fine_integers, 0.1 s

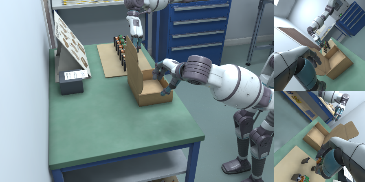R 762 -263 1014, 23 -10 -97, 5 99 -10, 26, tips 22 40 152, 34 83 154, 9 90 154. L 756 185 1050, 34 -35 -87, 1 93 -37, 62, tips 21 -17 153, 34 -99 154, 9 -99 154. Base. Camera 1107 1102 1656, -22 -81 -55, -96 26 0
76239,-26286,101422,496,29017,-1476,2599,2226,4019,15188,3412,8267,15397,913,9049,15423,75583,18460,104961,-835,27472,-5347,6208,2080,-1656,15302,3372,-9907,15448,920,-9900,15438,0,0,0

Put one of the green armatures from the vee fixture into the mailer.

76333,-26310,101804,462,28925,-1307,1092,2435,6744,14172,3198,6897,14997,877,7561,14976,75633,18436,105022,-834,27465,-5335,6232,2094,-1700,15301,3369,-9851,15455,912,-9892,15430,-2,-1,1
